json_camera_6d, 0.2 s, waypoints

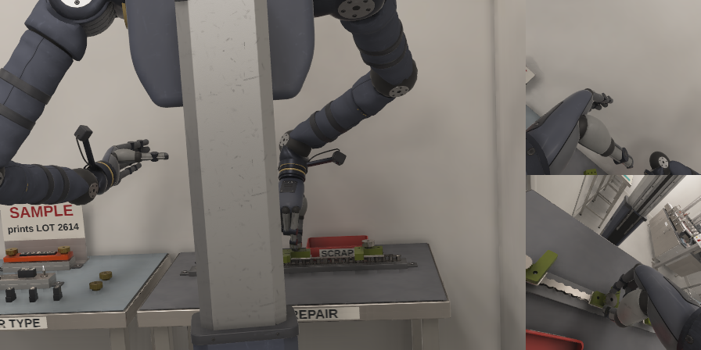R 71 145 1889, 6 98 17, -26 18 -95, 11, tips 16 28 124, 15 65 126, 7 45 63, -10 43 56, -22 42 51. L -236 -52 1882, 89 -19 42, 46 23 -86, 96, tips 15 12 123, 21 -106 124, 4 -106 125, -13 -107 122, -28 -104 102. Camera 527, -6 -98 -17
{"right": {"position": [0.071, 0.145, 1.889], "rotation": [0.964, -0.009, -0.265, -0.259, 0.180, -0.949], "gripper": 0.011, "thumb": [0.016, 0.028, 0.124], "index": [0.015, 0.065, 0.126], "middle": [0.007, 0.045, 0.063], "ring": [-0.010, 0.043, 0.056], "little": [-0.022, 0.042, 0.051]}, "left": {"position": [-0.236, -0.052, 1.882], "rotation": [-0.063, -0.954, -0.292, 0.460, 0.231, -0.857], "gripper": 0.096, "thumb": [0.015, 0.012, 0.123], "index": [0.021, -0.106, 0.124], "middle": [0.004, -0.106, 0.125], "ring": [-0.013, -0.107, 0.122], "little": [-0.028, -0.104, 0.102]}}

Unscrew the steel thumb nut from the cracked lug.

{"right": {"position": [0.070, 0.144, 1.890], "rotation": [0.993, -0.080, 0.092, 0.104, 0.160, -0.982], "gripper": 0.000, "thumb": [0.015, 0.034, 0.123], "index": [0.016, 0.058, 0.124], "middle": [0.007, 0.045, 0.063], "ring": [-0.010, 0.043, 0.056], "little": [-0.021, 0.041, 0.052]}, "left": {"position": [-0.236, -0.052, 1.882], "rotation": [-0.063, -0.954, -0.291, 0.460, 0.231, -0.857], "gripper": 0.096, "thumb": [0.015, 0.012, 0.123], "index": [0.021, -0.106, 0.124], "middle": [0.004, -0.106, 0.125], "ring": [-0.013, -0.107, 0.122], "little": [-0.028, -0.104, 0.102]}}
